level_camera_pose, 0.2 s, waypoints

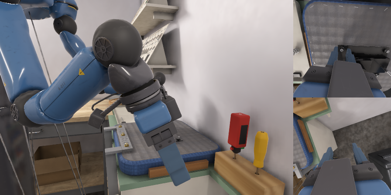R 50 168 276, 42 91 6, 13 0 -99, 64. L 100 271 856, 18 98 2, 13 0 -99, 28. Base. Camera 368, 0 17 98, 100 -1 0
R512542319542591506513500401064 L525568464518598502513500401028 B500500500

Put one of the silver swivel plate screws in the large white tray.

L525571464
